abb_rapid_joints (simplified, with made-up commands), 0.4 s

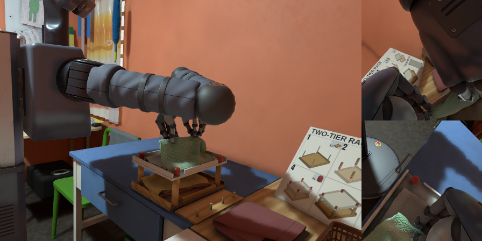R joints 81 63 -74 131 99 -85 -28, 354 -214 198, 3 -37 -93, -8 92 -37, 1, tips 16 30 124, 21 46 124, 4 46 125, -13 47 122, -28 49 110. L joints 86 8 -92 87 96 -30 -12, 476 -215 209, 3 -36 -93, -8 93 -36, 0, tips 15 -33 124, 21 -48 125, 3 -45 124, -12 -47 122, -28 -49 109. Torso joints 673. Base. Camera -196 -899 432, 65 74 -18, 76 -65 7
T_ROB_R: MoveAbsJ [80.6,63.4,-74.0,131.0,98.9,-85.2,-27.6], v10, fine, tool0;
T_ROB_R: g_MoveTo 1.0;
T_ROB_R: Set_thumb [15.7,30.0,124.4];
T_ROB_R: Set_index [21.4,46.3,124.3];
T_ROB_R: Set_middle [3.9,45.7,124.8];
T_ROB_R: Set_ring [-12.7,47.1,122.0];
T_ROB_R: Set_little [-28.0,49.3,109.5];
T_ROB_L: MoveAbsJ [86.0,8.4,-92.0,87.4,96.4,-29.6,-12.1], v10, fine, tool0;
T_ROB_L: g_MoveTo 0.0;
T_ROB_L: Set_thumb [14.7,-32.8,124.2];
T_ROB_L: Set_index [21.1,-48.4,125.0];
T_ROB_L: Set_middle [3.4,-45.2,124.5];
T_ROB_L: Set_ring [-12.2,-47.0,121.5];
T_ROB_L: Set_little [-27.6,-48.8,109.3];
Set_torso [672.7];
Set_base [0.0,0.0,0.0];

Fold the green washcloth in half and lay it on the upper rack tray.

T_ROB_R: MoveAbsJ [79.7,57.8,-76.1,131.8,94.1,-85.4,-21.5], v80, fine, tool0;
T_ROB_R: g_MoveTo 0.0;
T_ROB_R: Set_thumb [20.4,72.4,103.1];
T_ROB_R: Set_index [17.6,25.7,112.6];
T_ROB_R: Set_middle [5.3,35.5,118.5];
T_ROB_R: Set_ring [-12.7,47.4,122.0];
T_ROB_R: Set_little [-27.8,49.8,109.5];
T_ROB_L: MoveAbsJ [83.1,13.6,-92.0,92.0,94.9,-27.0,-14.0], v80, fine, tool0;
T_ROB_L: Set_thumb [20.8,-74.0,103.0];
T_ROB_L: Set_index [18.1,-25.4,112.8];
T_ROB_L: Set_middle [5.6,-36.0,118.5];
T_ROB_L: Set_ring [-12.2,-47.2,121.4];
T_ROB_L: Set_little [-27.7,-49.5,109.3];
Set_base [-0.2,0.0,0.0];
